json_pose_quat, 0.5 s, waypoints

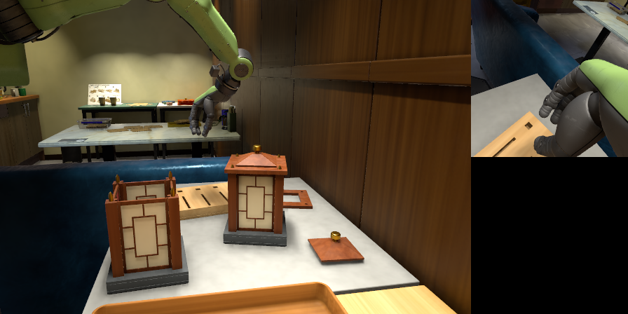R 410 -428 239, -22 5 -97, 21 98 1, 23, tips 15 27 124, 24 65 125, 6 66 125, -10 40 66. Base. Camera -306 -1064 402, 79 56 -25, 58 -81 0
{"arm": {"position": [0.410, -0.428, 0.239], "rotation": [0.113, -0.104, -0.988, -0.016], "gripper": 0.023, "thumb": [0.015, 0.027, 0.124], "index": [0.024, 0.065, 0.125], "middle": [0.006, 0.066, 0.125], "ring": [-0.010, 0.040, 0.066]}, "base": [0.000, 0.000, 0.000]}

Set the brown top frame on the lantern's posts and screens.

{"arm": {"position": [0.409, -0.430, 0.239], "rotation": [0.112, -0.105, -0.988, -0.015], "thumb": [0.015, 0.028, 0.124]}, "base": [0.000, 0.000, 0.034]}
